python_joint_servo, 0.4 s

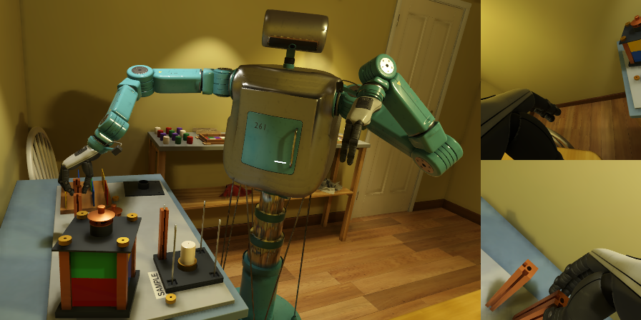R joints 89 61 -110 90 46 -58 90, 538 -450 940, 0 0 -100, 77 -64 0, 17, tips 15 29 125, 24 61 126, 6 62 125. L joints 55 57 -14 139 69 -115 53, 379 285 1188, 0 0 -100, -100 0 0, 96, tips 15 12 123, 21 -106 124, 4 -106 125. Torso joints 378. Base. Camera 1226 361 1384, -88 -37 -29, -42 90 11
right.servo_j([1.553, 1.070, -1.918, 1.562, 0.800, -1.018, 1.563])
right.gripper.move(0.017)
right.move_thumb(0.015, 0.029, 0.125)
right.move_index(0.024, 0.061, 0.126)
right.move_middle(0.006, 0.062, 0.125)
left.servo_j([0.960, 0.988, -0.250, 2.429, 1.200, -2.007, 0.920])
left.gripper.move(0.096)
left.move_thumb(0.015, 0.012, 0.123)
left.move_index(0.021, -0.106, 0.124)
left.move_middle(0.004, -0.106, 0.125)
torso.move(0.378)
base.move(0.000, 0.000, 0.000)

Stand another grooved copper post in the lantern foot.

right.servo_j([1.616, 1.107, -1.883, 1.618, 0.848, -1.092, 1.501])
right.gripper.move(0.000)
right.move_thumb(0.018, 0.058, 0.114)
right.move_index(0.021, 0.046, 0.121)
right.move_middle(0.006, 0.050, 0.120)
left.servo_j([0.959, 0.989, -0.248, 2.430, 1.202, -2.007, 0.920])
